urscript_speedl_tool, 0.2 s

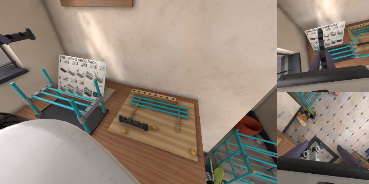R 470 309 -179, 0 100 0, 26 0 -97, 128. L -570 126 493, 21 86 46, 91 1 -42, 22. Base. Head 40 40. Camera 575, 0 64 77, 100 0 0

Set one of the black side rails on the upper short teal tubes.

speedl(in_tool([0.000, 0.000, 0.000, 0.00, 0.00, 0.00]), a=5) # right
rq_move(0) # right
speedl(in_tool([-0.129, -0.055, 0.173, 0.08, -0.02, -0.20]), a=5) # left
rq_move(255) # left
set_base([0.000, 0.000, 0.00])
set_head([0.00, 0.00])
